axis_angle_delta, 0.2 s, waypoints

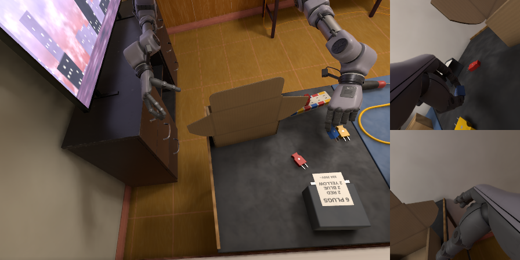R 406 -228 185, 40 75 -53, 89 -46 3, 96, tips 15 -12 123, 26 105 124, 5 106 125, -16 106 122, -40 102 103. L 529 293 62, 46 -7 -88, -68 61 -40, 6, tips 15 -32 124, 22 -60 125, 5 -45 63, -12 -43 56, -28 -40 51. Base. Camera 870 -55 700, -53 -15 -83, 5 98 -20

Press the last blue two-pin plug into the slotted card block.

right position: 0.0 0.0 0.0; rotation: -0.43 -0.26 -0.87 0.1; thumb: 0.0 0.0 0.0; index: 0.0 0.0 0.0; ring: 0.0 0.0 0.0
left position: -3.5 0.2 1.0; rotation: -0.61 0.51 0.60 16.6; gripper: 0.0; thumb: 0.3 -1.3 -0.4; index: -0.1 1.3 -0.5; middle: 0.0 0.0 0.0; ring: 0.0 0.0 0.0; little: 0.0 0.0 0.0
base: 0.0 0.0 0.0
